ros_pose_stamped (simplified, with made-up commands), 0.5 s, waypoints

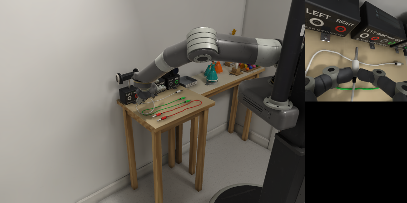R 581 448 72, 68 -26 -68, 19 -84 51, 6, tips 0 -17 159, 30 104 172, 0 12 161, -30 104 172. Camera -629 768 703, 85 -24 -47, -29 -96 -4
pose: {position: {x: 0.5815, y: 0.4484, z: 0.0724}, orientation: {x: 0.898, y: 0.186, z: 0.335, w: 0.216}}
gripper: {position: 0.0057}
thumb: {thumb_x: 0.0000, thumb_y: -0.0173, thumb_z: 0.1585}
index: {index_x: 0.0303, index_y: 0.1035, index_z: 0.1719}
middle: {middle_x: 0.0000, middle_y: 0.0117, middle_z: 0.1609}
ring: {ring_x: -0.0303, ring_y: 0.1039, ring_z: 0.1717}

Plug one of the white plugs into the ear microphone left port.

pose: {position: {x: 0.5913, y: 0.5215, z: 0.0504}, orientation: {x: 0.869, y: 0.267, z: 0.346, w: 0.230}}
gripper: {position: 0.0000}
thumb: {thumb_x: 0.0000, thumb_y: 0.0017, thumb_z: 0.1455}
index: {index_x: 0.0303, index_y: 0.1002, index_z: 0.1742}
middle: {middle_x: 0.0000, middle_y: -0.0173, middle_z: 0.1389}
ring: {ring_x: -0.0303, ring_y: 0.1000, ring_z: 0.1735}
